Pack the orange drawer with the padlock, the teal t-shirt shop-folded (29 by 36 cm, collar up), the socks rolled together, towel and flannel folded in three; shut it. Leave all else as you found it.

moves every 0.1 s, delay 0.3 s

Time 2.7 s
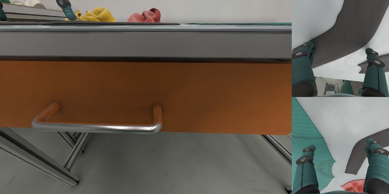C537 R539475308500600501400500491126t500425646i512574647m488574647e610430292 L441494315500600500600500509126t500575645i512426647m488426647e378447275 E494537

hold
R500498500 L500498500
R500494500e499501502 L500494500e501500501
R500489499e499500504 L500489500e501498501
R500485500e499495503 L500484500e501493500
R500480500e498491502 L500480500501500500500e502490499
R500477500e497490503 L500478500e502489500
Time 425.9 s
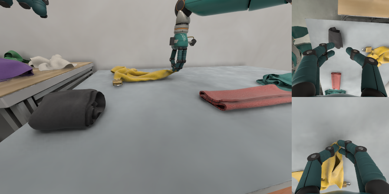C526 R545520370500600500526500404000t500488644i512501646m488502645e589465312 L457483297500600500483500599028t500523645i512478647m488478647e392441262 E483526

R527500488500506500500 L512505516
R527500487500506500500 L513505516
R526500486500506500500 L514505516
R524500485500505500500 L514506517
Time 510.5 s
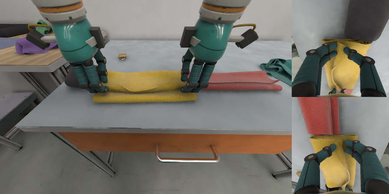C543 R530537304501598520499520402021t500480645i512518647m488518646e602481277 L470538303500598520501480598015t500517646i512485647m488485647e396472280 E500543

R500500488491499500500 L500501488491500499500
R500500485493500500500 L500500486493500499500
R500500484495500500500 L500499484496500500500
R500499484 L500499484498500501500
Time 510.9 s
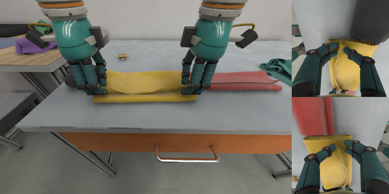C543 R530538300500600507500507400021t500480645i512518647m488518646e602481278 L470538299500600506501494600015t500517646i512485647m488485647e397472280 E500543

R500498488499500500500 L500499488498500500500
R500497493499500500500 L500497493
R500493496 L500492496499500500500
R500488498499500500500 L500488498
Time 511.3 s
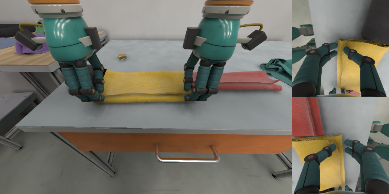C543 R530537292500600501500501400021t500480645i512518647m488518646e602482277 L470538292500600500501500600015t500517646i512485647m488485647e396472280 E500543

R500485499 L500485499
R500484500 L500484500
R500485501 L500485501
R500487501 L500487501
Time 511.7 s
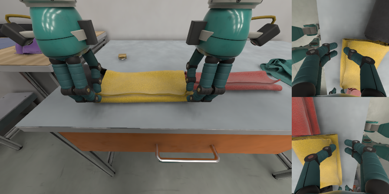C543 R530533291500600500500500400021t500480645i512518647m488518646e603480278 L470533290500600500501500600015t500517646i512485647m488485647e396470280 E500543

R500487502 L500487502
R500488504 L500487504
R500489506 L500488506
R500489506 L500489507
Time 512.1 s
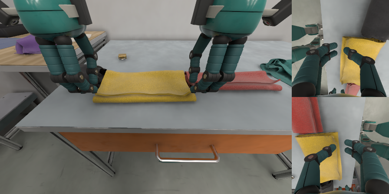C543 R530527292500600500500500400021t500480645i512518647m488518646e603476279 L470527291500600500501500600015t500517646i512485647m488485647e396466280 E500543

R500488507 L500489508
R500489508 L500489510
R500489510 L500489510e502490502
R500490511 L500489511
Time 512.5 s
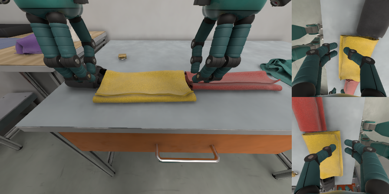C543 R530521294500600500500500400021t500480645i512518647m488518646e602473280 L470522294500600500500500600015t500517646i512485647m488485647e396464281 E500543

R500491511 L500490512
R500492510 L500491512
R500494508 L500494509
R500496506 L500496506
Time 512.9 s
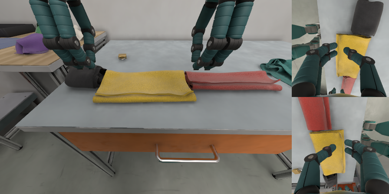C543 R530517298500600500500500400021t500480645i512518647m488518646e601471281 L470517298500600499500501600015t500517646i512485647m488485647e397460282 E500543

hold
R499499501 L500499501
hold
R500500500
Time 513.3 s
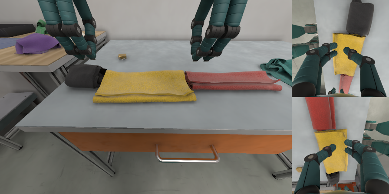C543 R530515302500600500499500400021t500480645i512518647m488518646e600469282 L470515302500600499500501600015t500517646i512485647m488485647e398459282 E500543

Rt500496500i500505500m500504500 Lt500504500i500496500m500496500
R501499500501500500500t500491500i500510500m500510500 L500499503500503500500t500512500i500488500m500487500
R502497500t500491500m500509500 L500498506501506500500t500520500i500480500m500479500
R503496500502500500500 L500497509501509501500t500520500i500480500m500480500
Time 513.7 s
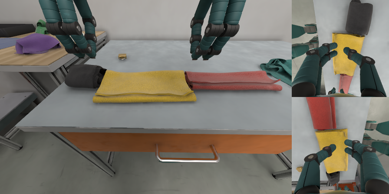C543 R530515302500600500500500400022t500480645i512519647m488519646e600469282 L470515302500600499500501600016t500517646i512484647m488485647e398459282 E500543

R504495500502500500500 L500496511501511501500
R504494501503500500500 L500496513500513501500
R504493501503500500500 L500495515501515500500t500502500m500497500
R504493501503500500500 L500495515501516500500
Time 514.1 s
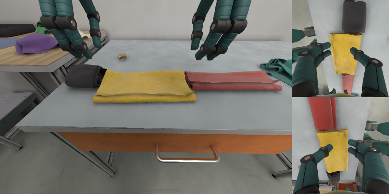C543 R531513302500600502500502400039t500471646i512528647m488527647e601468281 L470513306499600501513500599057t500538646i512464647m488464647e399458283 E500543

R505493501503500500500 L501495515501515501500
R505493501503500500500 L501495515501515501500
R505493500503500500500 L500495515501515501500
R505493500502500500500 L500495515501515501500
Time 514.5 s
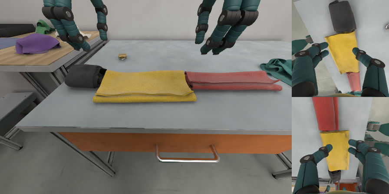C543 R533510302500600507500507400040t500471646i512528647m488528647e604466280 L470511312499600501536499593062t500540646i512461647m488461647e401457284 E500543

R505493501502500500500 L500495515501515500500
R504493501503500500500 L500495515501515500500
R504493500503500500500 L500495515502515501500
R505493500503500500500 L500495515502515501500
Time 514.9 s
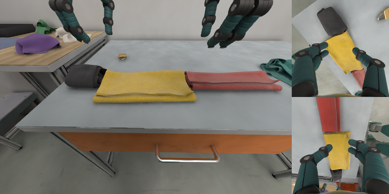C543 R535507303500599511500511401040t500471646i512528647m488528647e606464279 L470509319498600503556499583062t500540646i512461647m488461647e403456286 E500543

R505493501503500500500 L500495515501515501500
R504493501503500500500 L500495515501515501500
R504493501503500500500 L500495515501515500500
R505493501503500500500 L500495515501515500500
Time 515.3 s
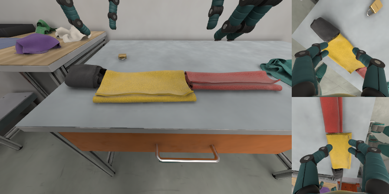C543 R537504303500599516500516401040t500471646i512528647m488528647e608462277 L470507326498600505574498567062t500540646i512461647m488461647e406455287 E500543

R505493500503500500500 L500495515501515501500
R504493500503500500500 L500495514501515501500
R504493501503500500500 L500495514501515500500
R504493501502500500500 L500495515502515500500
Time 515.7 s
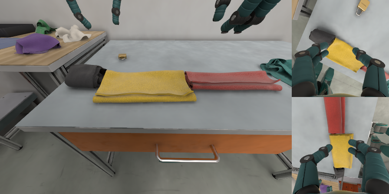C543 R539501303500598520500520402040t500471646i512528647m488528647e610460276 L470505333498600506587498549062t500540646i512461647m488461647e409454288 E500543

R505493500502500500500 L500495516502515501500
R505493500503500500500 L500495515501515501500
R505493501503500500500 L500496515501515501500
R504493501503500500500 L500496514501514501500
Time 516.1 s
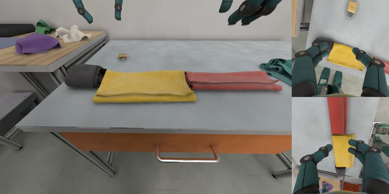C543 R541497304500597524500524403040t500471646i512528647m488528647e612459274 L471502339499600508596499527062t500540646i512461647m488461647e411453289 E500543

R503494500 L500496513501512500500
R503496500502500500500 L500496510501510500500
R502497501 L500497507501507500500
hold
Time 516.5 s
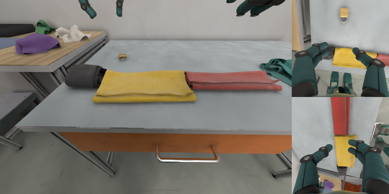C543 R543494304500596528500528404040t500471646i512528647m488528647e613457273 L470500346500600509600499504062t500540646i512461647m488461647e415452290 E500543

hold
R500500500
hold
R501501500 L500502500
R500508500e500507503 L500509500499500500500e499506503
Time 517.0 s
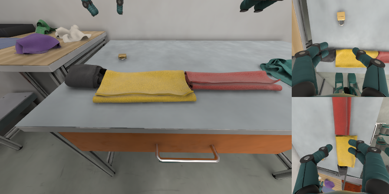C543 R543494304500596529500529404040t500471646i512528647m488528647e614456272 L471500347500599510600500500062t500540646i512461647m488461647e416452291 E500543

R500517500499500500500e499520508 L500519500e497517507
R500524500e499530511 L499527500499500501500e495528509
R500525501499500500500e499531511 L499525501e494529509
R500524500e499530510 L500523500e495529508
R500521499e499527509 L500519500e495527507
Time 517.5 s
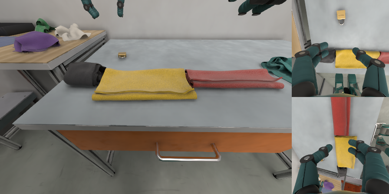C543 R543495305500596528500528404040t500471646i512528647m488528647e614458276 L470502348500600508600500500062t500540646i512461647m488461647e414453294 E500543

R500518500501500500500e499525508 L500517500e496524506
R501518500e499525507 L500517500e497525505
R500517500501500500500e499524506 L500516500e497524504
R500516500e498521506 L500514500501500500500e497521504
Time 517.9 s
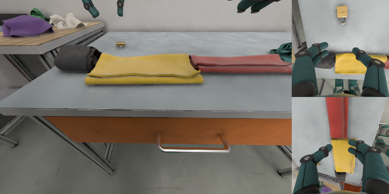C543 R543493306500596528500528404040t500471646i512528647m488528647e614460281 L471500349500600509600500500062t500540646i512461647m488461647e412454298 E500543

R500511500501500500500e497519507 L500509500e498519504
R500503500 L500502500501500500500e499511502
hold
hold
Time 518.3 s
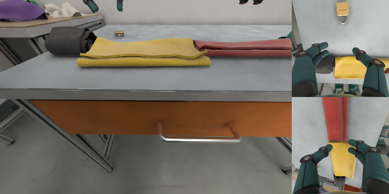C543 R543490307500596529500529404040t500471646i512528647m488528647e613460285 L471497350500600509600500500062t500540646i512461647m488461647e411454301 E500543

L500503500
R500501500
L500501501
L500503506
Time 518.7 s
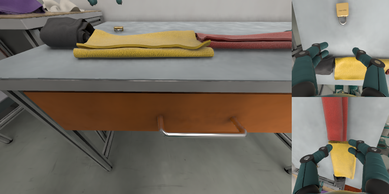C543 R543488308500596529500529404040t500471646i512528647m488528647e613458285 L471494351500599510600500500062t500540646i512461647m488461647e411452302 E500543

L500506512499499500500
L501509520498498500500
L501511528498497500500
L501513533498496500500
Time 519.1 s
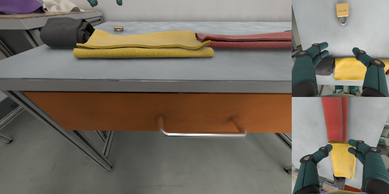C543 R543488308500596529500529404040t500471646i512528647m488528647e613458285 L471495353500600510600500500062t500540646i512461647m488461647e413453302 E500543

L501514534498496499500
L502514532498496499500
L502513530499497500500
L501509524499498500500
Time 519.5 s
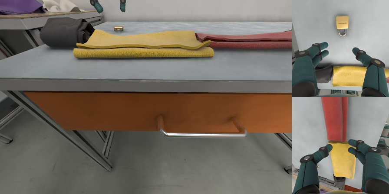C543 R543488308500596529500529404040t500471646i512528647m488528647e613458285 L471501367500600505600500506062t500540646i512461647m488461647e424454306 E500543

L500507516500498500500
L500504508
hold
hold
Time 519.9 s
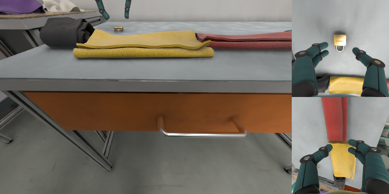C543 R543488308500596529500529404040t500471646i512528647m488528647e613458285 L471505377500600503600500510062t500540646i512461647m488461647e439453307 E500543

L500500501
hold
hold
L500501500t500496500i500504500m500504500
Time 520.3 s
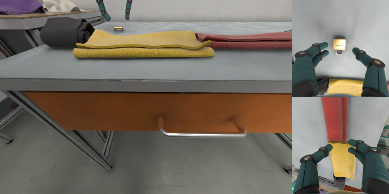C543 R543488308500596529500529404040t500471646i512528647m488528647e613458285 L471505378500600504599500510062t500540646i512461647m488461647e440453307 E500543

L500504500t500495500i500505500m500505500
L500507500t500495500i500505500m500505500
L500509500t500496499m500503499
L499510499t500488497i500509498m500509498
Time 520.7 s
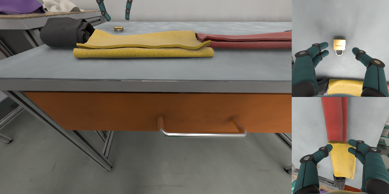C543 R543488308500596529500529404040t500471646i512528647m488528647e613458285 L471506378500600504599500510057t500537646i512464647m488464647e440454307 E500543

L499511499t500499500i500501500m500501500
L499510500
L500509500
L499507500
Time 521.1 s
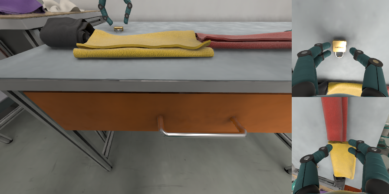C543 R543488308500596529500529404040t500471646i512528647m488528647e613458285 L471510377500600504599500510042t500529644i512470646m488470646e439456307 E500543

L499505500
L500503500
hold
hold
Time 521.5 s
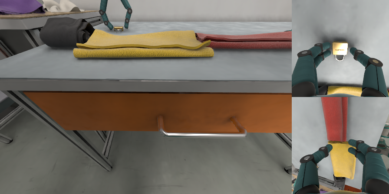C543 R543488308500596529500529404040t500471646i512528647m488528647e613458285 L471513377500600504600500510049t500534645i512467647m488468647e439457307 E500543

hold
Lt500495500i500505500m500505500
hold
Lt500495500i500505500m500505500
Lt500495500i500505500m500505500
Lt500495500i500505500m500505500
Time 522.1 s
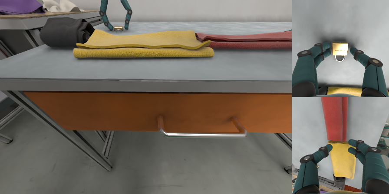C543 R543488308500596529500529404040t500471646i512528647m488528647e613458285 L471514377500600504600500510045t500532646i512469647m488469647e439458307 E500543

Lt500495499i500504499m500504499
Lt500485495i500511497m500511497
Lt500476490i500519494m500519494
Lt500474489i500520493m500520493
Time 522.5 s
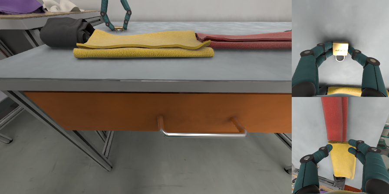C543 R543488308500596529500529404040t500471646i512528647m488528647e613458285 L471514377500600504600500510037t500527646i512473647m488474647e439458307 E500543

Lt500474490i500522493m500522493
Lt500474490
Lt500474489i500523492
hold
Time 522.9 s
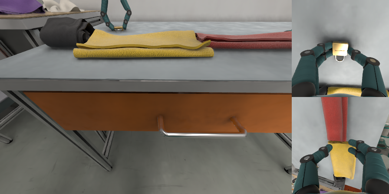C543 R543488308500596529500529404040t500471646i512528647m488528647e613458285 L471514377500600504600500510034t500525645i512474646m488474646e439458307 E500543

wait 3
L500495500
L499489500
L498483499
L498481497499500500500
L498479494499501500500
L497478491499502500500
L494479488499502500500
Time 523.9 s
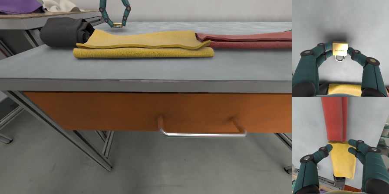C543 R543488308500596529500529404040t500471646i512528647m488528647e613458285 L470509377500600504599500510034t500525645i512474646m488474646e438454307 E500543

L494480485498502500500
L493482481
L493483478499501500500
L491485477499502500500
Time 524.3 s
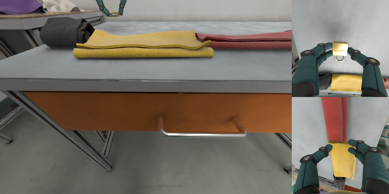C543 R543488308500596529500529404040t500471646i512528647m488528647e613458285 L468498372500600502600500507034t500525645i512474646m488474646e431451307 E500543

L491487476
L493491480499501500500
L496495486
L498498493
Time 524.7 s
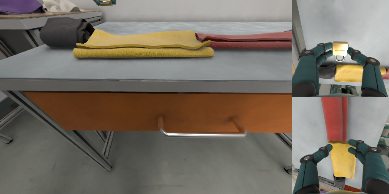C543 R543488308500596529500529404040t500471646i512528647m488528647e613458285 L465493363500600501600500505034t500525645i512474646m488474646e419450304 E500543

L499499498499500500500
hold
hold
B499501500
